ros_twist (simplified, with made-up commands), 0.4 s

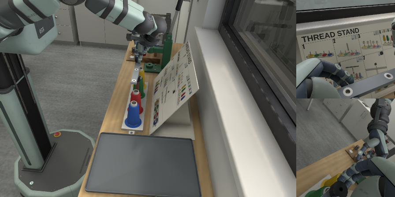R 498 -1 1011, -17 -3 -98, -21 98 1, 21, tips 12 23 104, 20 56 105, 5 56 105, -8 36 47. L 499 134 991, -1 -71 -70, -100 1 1, 22, tips 12 -22 104, 20 -57 105, 6 -57 105, -8 -34 55. Base. Camera 558 -787 1430, -1 78 -62, 100 6 7

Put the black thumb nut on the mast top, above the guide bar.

right_twist: {linear: {x: 0.001, y: 0.000, z: -0.006}, angular: {x: -0.01, y: 0.01, z: -0.93}}
right_gripper: {position: 0.005}
right_thumb: {thumb_x: 0.000, thumb_y: 0.000, thumb_z: 0.000}
right_index: {index_x: 0.000, index_y: 0.000, index_z: 0.000}
right_middle: {middle_x: 0.000, middle_y: 0.000, middle_z: 0.000}
right_ring: {ring_x: 0.000, ring_y: 0.000, ring_z: 0.000}
left_twist: {linear: {x: 0.000, y: 0.000, z: 0.000}, angular: {x: 0.00, y: 0.00, z: 0.00}}
left_gripper: {position: 0.021}
left_thumb: {thumb_x: 0.000, thumb_y: 0.000, thumb_z: 0.000}
left_index: {index_x: 0.000, index_y: 0.000, index_z: 0.000}
left_middle: {middle_x: 0.000, middle_y: 0.000, middle_z: 0.000}
left_ring: {ring_x: 0.000, ring_y: 0.000, ring_z: 0.000}
cmd_vel: {linear: {x: 0.000, y: 0.000}, angular: {z: 0.000}}
